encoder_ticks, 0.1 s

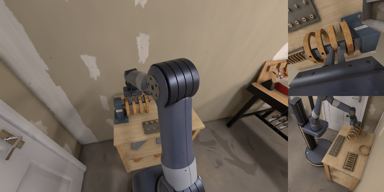R joints -15 31 82 -3 55 14, 555 124 188, 23 2 -97, -4 100 1, 12. Torso joints 539. Base. Head -10 43. Camera 23 140 711, 72 -12 -68, -17 -99 0
1877,2399,2978,2014,2668,2213,12,539,0,0,2048,1938,2536

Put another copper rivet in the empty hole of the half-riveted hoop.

1877,2400,2977,2013,2668,2212,27,539,0,0,2048,1937,2536
